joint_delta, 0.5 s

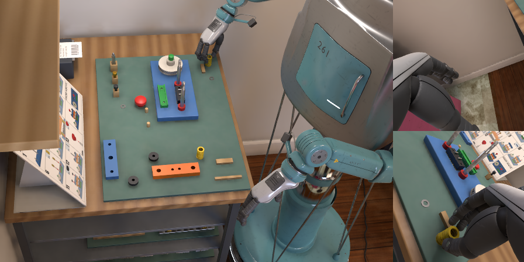R joints -49 16 43 100 83 -47 -67, 119 -491 828, 3 0 -100, 99 11 3, 22, tips 15 28 125, 24 65 126, 7 66 125. L joints 0 6 -25 120 -12 -81 25, 391 124 921, 0 0 -100, -100 0 0, 96, tips 15 12 123, 21 -106 124, 4 -106 125. Torso joints 428. Base. Camera 1028 626 2105, -41 -51 -76, -83 55 8

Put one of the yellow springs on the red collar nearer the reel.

R502500498496500501497478t500503500i500496500m500491500 B500500500
